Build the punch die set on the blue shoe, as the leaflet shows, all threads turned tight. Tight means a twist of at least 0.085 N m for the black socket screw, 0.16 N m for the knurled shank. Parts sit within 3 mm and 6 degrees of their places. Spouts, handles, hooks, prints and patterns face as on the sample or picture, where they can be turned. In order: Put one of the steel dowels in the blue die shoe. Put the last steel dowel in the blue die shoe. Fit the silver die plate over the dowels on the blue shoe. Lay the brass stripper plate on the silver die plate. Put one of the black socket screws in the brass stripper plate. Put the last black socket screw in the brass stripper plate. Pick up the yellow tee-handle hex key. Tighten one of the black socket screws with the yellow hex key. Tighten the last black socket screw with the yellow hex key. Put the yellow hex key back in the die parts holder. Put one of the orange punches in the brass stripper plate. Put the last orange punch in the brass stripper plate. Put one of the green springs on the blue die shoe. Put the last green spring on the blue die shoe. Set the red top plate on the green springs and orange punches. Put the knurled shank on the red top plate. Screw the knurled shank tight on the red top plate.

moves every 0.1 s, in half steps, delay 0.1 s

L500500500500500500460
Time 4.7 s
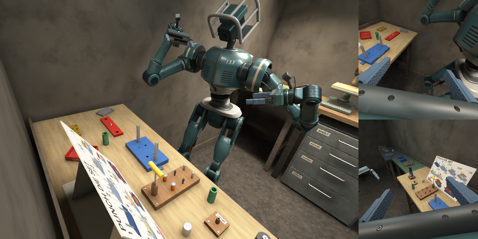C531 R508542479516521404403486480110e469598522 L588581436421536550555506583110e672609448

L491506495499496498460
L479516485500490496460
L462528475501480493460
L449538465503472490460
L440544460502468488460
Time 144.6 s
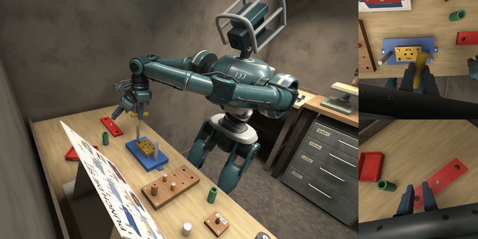C531 R432634453441579484474500597018e468579536 L471610421500600501450499586016e541559393

L500500500500392500500
L498500501500390500500
L498500501500392500500
L500500500502392499500
L500500500502398499500
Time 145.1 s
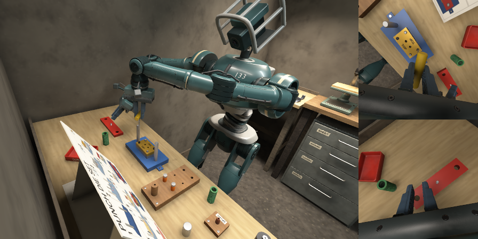C531 R432634453441579484474500597018e468579536 L471610421500600500400500495016e541557393

L500500500500436500500
L500500500500476500500
hold
hold
L500502500
L501506502
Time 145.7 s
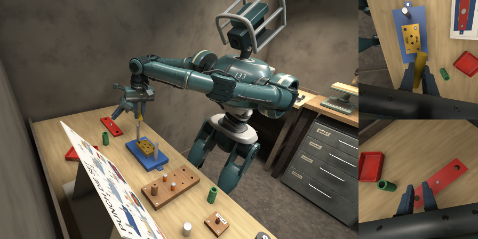C531 R432634453441579484474500597018e468579536 L471610421500600501406500466016e541557393

L501510502
L500514500
hold
hold
hold
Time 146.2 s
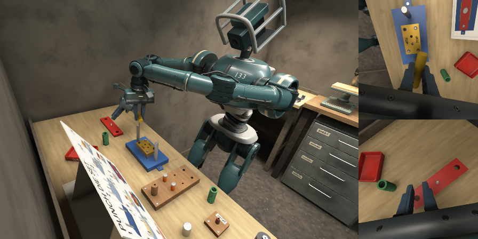C531 R432634453441579484474500597018e468579536 L471612421500600501406500467016e541558393

L500502500500542500500
L500502500500584500500
L500502500500602500500
L500502500498604501500
L500502500498604501500
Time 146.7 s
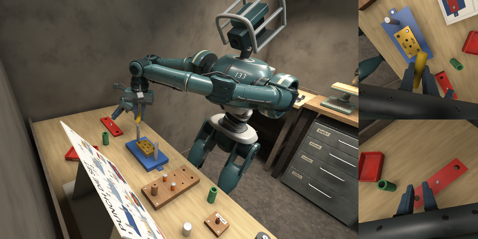C531 R432634453441579484474500597018e468579536 L471612421500600501401500515016e541559393

L500502500498602501500
L500502500500602500500
L500502500500604500500
L500502500500604500500
L500502500498604501500
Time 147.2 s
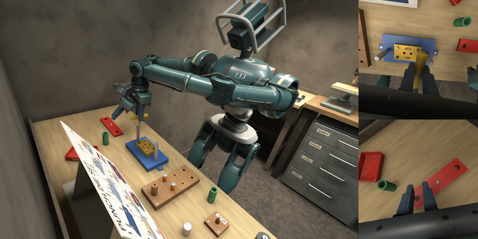C531 R432634453441579484474500597018e468579536 L471612421501600500455500589016e541560393

L499502498501604502500
L499502498501602502500
L499502498500602500500
L497502499498604501500
L497502499500604500500
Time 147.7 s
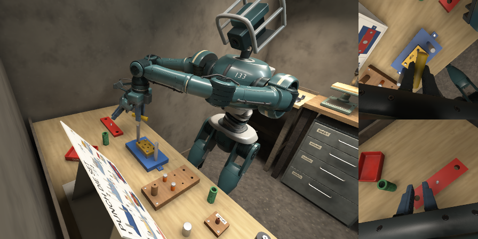C531 R432634453441579484474500597018e468579536 L471612421500600500546499589016e541560392

L499502498501604502500
L500502500501604502500
L498502501501604502500
L498502501500602500500
L498502501500604500500
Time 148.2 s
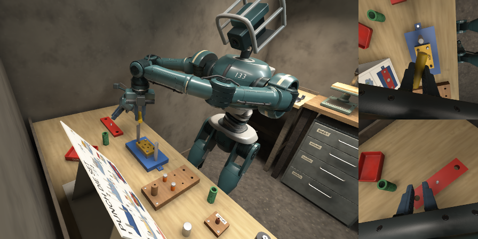C531 R432634453440579484474500597018e468579536 L471612421500600501599500513016e541561392

L498502501500604500500
L498502501500604500500
L498502501500604500500
L498502501500604500500
L498502501500604500500
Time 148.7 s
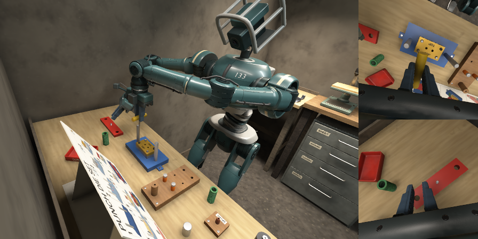C531 R432634453441579484474500597018e468579536 L471612421500600501562500421016e540562393

L500502500500600500500
L500502500500566500500
L500502500500528500500
hold
hold
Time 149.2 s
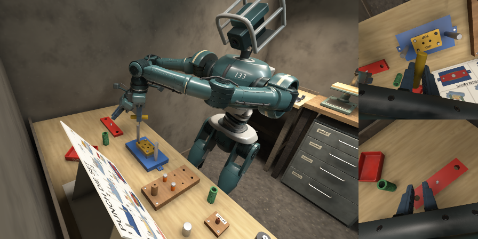C531 R432634453441579484474500597018e468579536 L471612421500600501512501401016e540562393

L500500500500492500500
L500496500500482500500
L500486500500486500500
L500476500500488500500
L500480500500462500500
